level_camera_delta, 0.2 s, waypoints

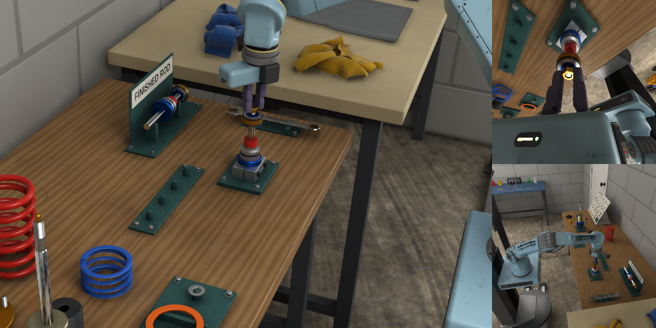R 61 700 1391, 0 100 0, 84 0 55, 16. Camera 860, 3 51 86, 100 -6 0

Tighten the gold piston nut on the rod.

R501501497500551500484
